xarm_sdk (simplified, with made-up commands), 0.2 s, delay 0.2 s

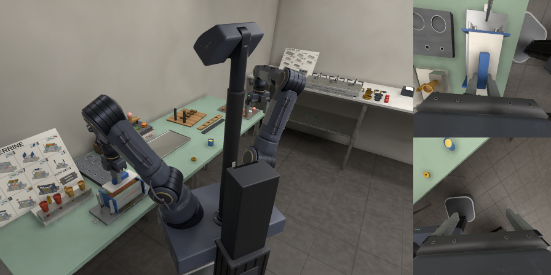R 387 -406 315, 0 0 -100, 0 -100 0, 110. L 332 352 143, 0 0 -100, -86 -51 0, 19. Base. Camera -631 388 888, 77 -38 -50, -43 -90 3
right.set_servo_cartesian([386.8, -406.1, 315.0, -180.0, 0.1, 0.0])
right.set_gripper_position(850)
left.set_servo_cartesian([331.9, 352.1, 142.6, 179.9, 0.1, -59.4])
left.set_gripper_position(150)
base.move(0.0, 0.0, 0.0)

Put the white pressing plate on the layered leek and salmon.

right.set_servo_cartesian([386.5, -405.9, 315.0, -180.0, 0.1, 0.0])
left.set_servo_cartesian([332.5, 348.4, 133.9, 180.0, -0.5, -59.9])
left.set_gripper_position(11)
base.move(-0.1, 0.2, 0.0)
